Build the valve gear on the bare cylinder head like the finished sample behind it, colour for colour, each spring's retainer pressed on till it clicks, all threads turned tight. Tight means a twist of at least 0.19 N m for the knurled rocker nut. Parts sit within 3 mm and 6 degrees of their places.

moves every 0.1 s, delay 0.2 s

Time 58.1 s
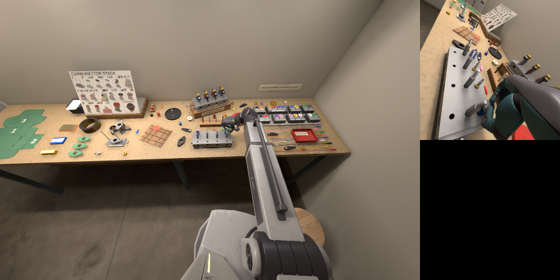C554 R533684407500600500421499562000t517537603i519558602m507537586r491532578l482532571e557632369

R500488501t500478503
R500486500t500499497i501494497
Rt500509496i503484497
Rt499510496i502485497
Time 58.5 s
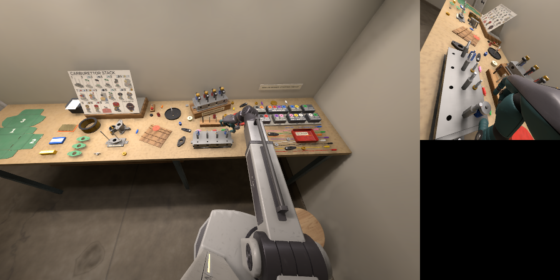C555 R529682400500600500421500561035t518512608i514589609m507537586r491532578l482532571e553630362

Rt499506498i501493498
hold
R501499500i500498499
R501493500t501504500i501495500
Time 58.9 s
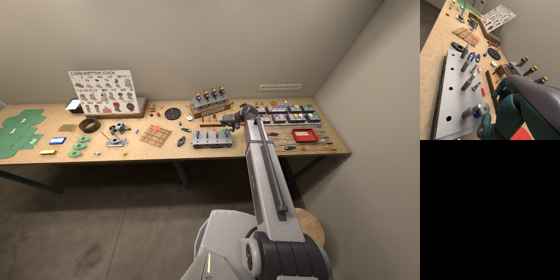C555 R529681400500600500421500561017t517523604i517572606m507537586r491532578l482532571e553629362

R499487502500502500500i501495500
R492485508500506500500t501503500i501495500
R483485515500511500500t500503499i500496499
R472489523500515500500
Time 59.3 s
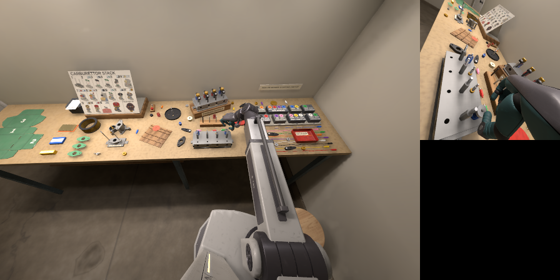C555 R529678401501600500421500562011t517526604i518568606m507537586r491532578l482532571e552627362

R464493529500518500500t500503500
R461497532500520500500t500500499i500498499r500499499
R460500532500520500500t500504498i501493497m500499497r500499497l501499498
R460502532501520500500t500501500i500501500m500500501r500499500l501500500
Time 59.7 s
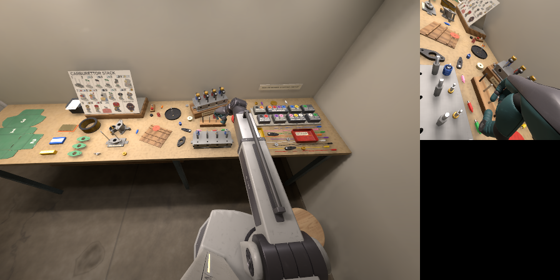C555 R517673410501600500437501577006t517530604i518564605m507537586r491532578l482532571e539623366

R461504532501520500500m500500501l500500501
R465510529501518500500i499504502r500500501
R472515524501515500500
R484519514500510500500
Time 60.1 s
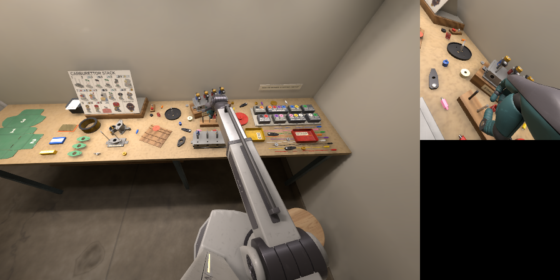C555 R497674426501600500466501594004t517532604i518564604m507536587r492531578l482532570e518623376

R495520505500505500500
R500513501
R501504500
hold
